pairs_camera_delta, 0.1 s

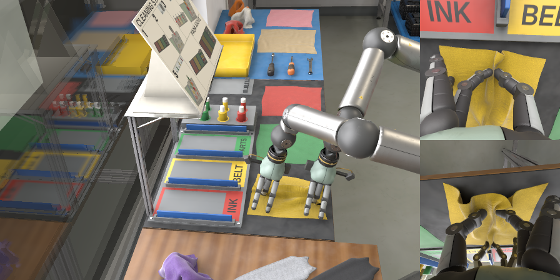R 335 179 1567, -17 77 61, -16 59 -79, 15, tips 0 -15 145, 23 97 134, 0 18 146, -23 95 136. L 180 169 1597, -18 77 61, 20 -58 79, 0, tips 0 16 146, 23 -87 141, 0 -2 147, -23 -78 145. Base. Camera 1097, -7 -81 -58

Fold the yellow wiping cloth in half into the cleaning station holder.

R: position x=+0 y=+1 z=-3 rotation rx=-1.1 ry=+0.0 rz=+0.1 grip=+6 thumb thumb_x=+0 thumb_y=-6 thumb_z=+0 index index_x=+0 index_y=+4 index_z=-4 middle middle_x=+0 middle_y=+0 middle_z=+0 ring ring_x=+0 ring_y=+6 ring_z=-5 | L: position x=+0 y=+0 z=+0 rotation rx=+0.2 ry=+0.0 rz=+0.1 grip=+1 thumb thumb_x=+0 thumb_y=-11 thumb_z=-4 index index_x=+0 index_y=-1 index_z=-1 middle middle_x=+0 middle_y=+15 middle_z=-8 ring ring_x=+0 ring_y=+1 ring_z=+1 | base forward=+0 left=+0 turn_left=+0.0
